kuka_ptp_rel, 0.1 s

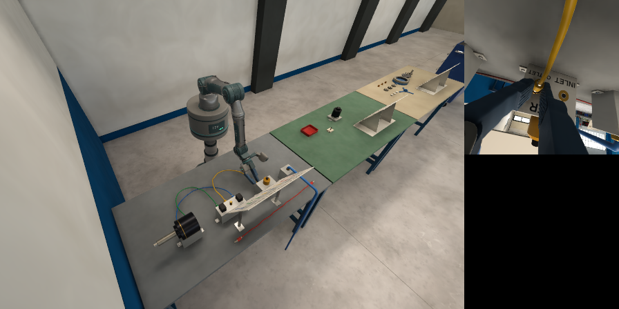R joints 2 66 102 -10 -39 3, 733 8 61, 77 9 -63, -11 99 0, 15. Torso joints 369. Base. Camera 1365 -582 1196, -59 36 -72, 50 86 2

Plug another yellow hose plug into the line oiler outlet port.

PTP_REL {A1 -0.04, A2 -0.55, A3 0.97, A4 0.13, A5 -0.40, A6 -0.12}
GRIP(34.3)
SET_base({forward -0.4, left 0.1, turn_left 0.00})
